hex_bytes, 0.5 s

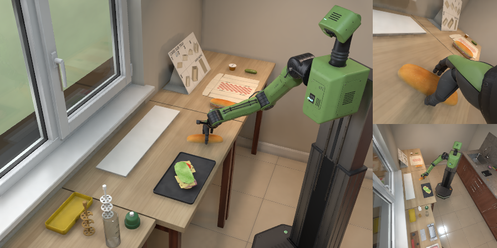R 135 1258 1794, -9 100 1, -1 -1 100, 74, tips 15 2 125, 24 90 125, 6 91 125, -10 40 66. Base. Camera 1281, 1 55 84, 100 -2 0

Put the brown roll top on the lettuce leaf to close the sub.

7FB7FA85D8257F88175047FF8337FF8027B97FF8037C17FC800800800800800800
